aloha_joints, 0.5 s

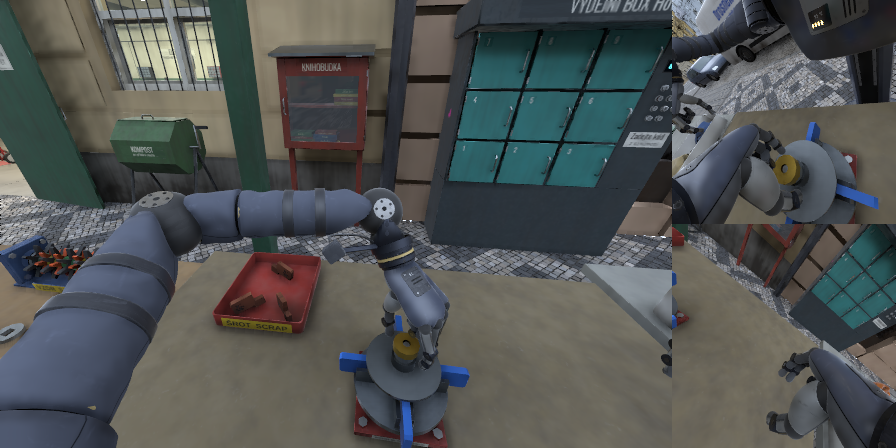R joints 127 84 -108 126 -96 72 -146, 451 -330 1011, 0 0 -100, 99 17 0, 52, tips 15 13 124, 24 80 126, 7 80 125, -10 40 66, -21 39 59. L joints 101 29 -95 96 132 -72 -64, 434 18 966, 0 1 -100, 57 82 1, 37, tips 15 -11 124, 15 -82 125, 6 -44 74, -10 -40 66, -21 -39 60. Torso joints 604. Base. Camera 136 32 1342, 82 30 -48, 34 -94 0
[1.769, 0.509, -1.658, 1.673, 2.310, -1.253, -1.118, 0.39, 0.015, -0.011, 0.124, 0.015, -0.082, 0.125, 0.006, -0.044, 0.074, -0.010, -0.040, 0.066, -0.021, -0.039, 0.060, 2.218, 1.469, -1.884, 2.194, -1.675, 1.257, -2.555, 0.54, 0.015, 0.013, 0.124, 0.024, 0.080, 0.126, 0.007, 0.080, 0.125, -0.010, 0.040, 0.066, -0.021, 0.039, 0.059, 0.604, 0.000, 0.000, 0.000]

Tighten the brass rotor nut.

[2.105, 0.627, -2.001, 2.048, 1.907, -0.655, 0.008, 0.39, 0.015, -0.011, 0.124, 0.015, -0.082, 0.125, 0.006, -0.044, 0.074, -0.010, -0.040, 0.066, -0.021, -0.039, 0.060, 2.218, 1.471, -1.885, 2.193, -1.675, 1.257, -2.556, 0.54, 0.015, 0.013, 0.124, 0.024, 0.080, 0.125, 0.006, 0.081, 0.125, -0.010, 0.041, 0.066, -0.022, 0.039, 0.059, 0.604, 0.000, 0.000, 0.000]
